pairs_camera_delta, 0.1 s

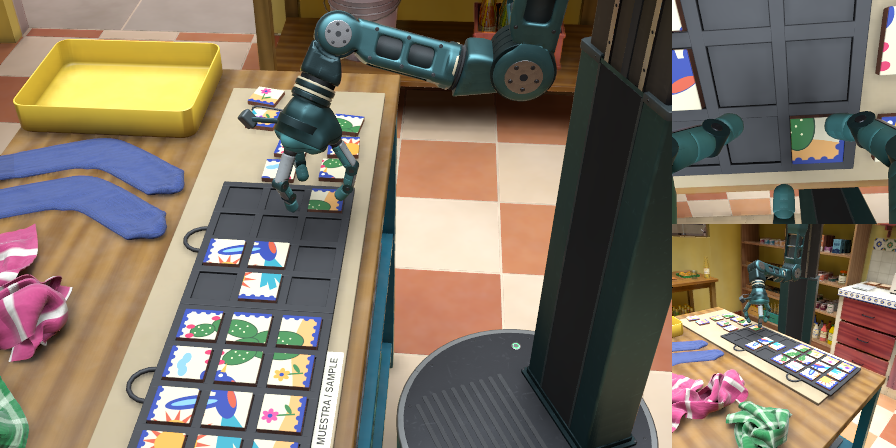R -37 -54 1333, 3 77 63, 65 -50 58, 71, tips 0 -44 153, 38 22 152, -38 22 152. Base. Camera 879, -3 -77 -64

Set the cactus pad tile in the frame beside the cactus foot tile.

position x=+16 y=-34 z=+40 rotation rx=+0.4 ry=+0.9 rz=+0.4 grip=+1 thumb thumb_x=+0 thumb_y=+0 thumb_z=+0 index index_x=-1 index_y=+0 index_z=+0 middle middle_x=+0 middle_y=+0 middle_z=+0 | base forward=+0 left=+0 turn_left=+0.0
